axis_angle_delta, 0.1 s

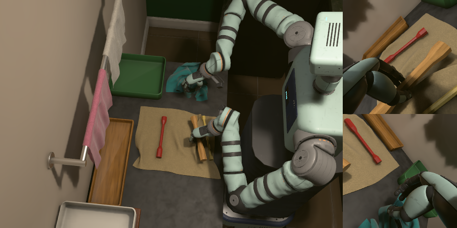R 409 -175 93, 0 0 -100, 99 14 0, 23, tips 13 21 104, 18 57 105, 3 57 105. L 367 34 53, 0 0 -100, -97 -25 0, 15, tips 13 -25 105, 17 -52 106, 4 -52 106. Base. Camera 439 671 1471, 3 -46 -89, -100 -9 2

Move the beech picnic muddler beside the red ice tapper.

right position: 0.0 0.0 0.0; gripper: 2.3; thumb: 0.0 0.1 0.0; middle: 0.0 0.0 0.0
left position: 0.0 0.0 0.0; gripper: 0.0; thumb: 0.0 -0.2 -0.1; index: 0.0 0.1 0.0; middle: -0.1 0.1 -0.1
